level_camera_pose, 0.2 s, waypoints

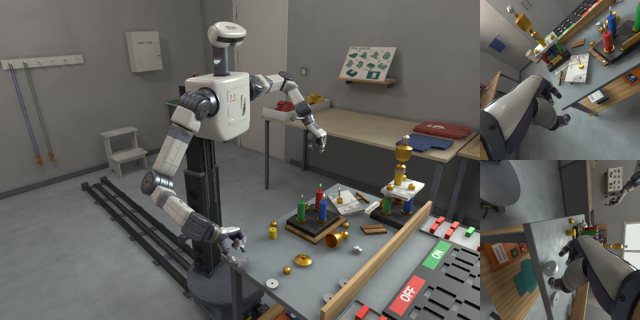R -26 722 868, 53 82 -20, 35 0 94, 35, tips 15 12 124, 15 81 125, 6 43 74, -10 40 66, -21 39 60. L 370 573 1475, 0 100 0, -68 0 73, 25, tips 15 -19 124, 15 -75 125, 6 -43 74, -10 -40 66, -22 -40 59. Base. Camera 775, -1 38 92, 100 3 0
R493681467553582480535500594035t500500500i500500500m500500500r500500500l500500500 L592643619500600500432500573025t500500500i500500500m500500500r500500500l500500500 B500500500

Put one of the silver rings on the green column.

R497685466554582480536500593035t500501500m500500499r500500501
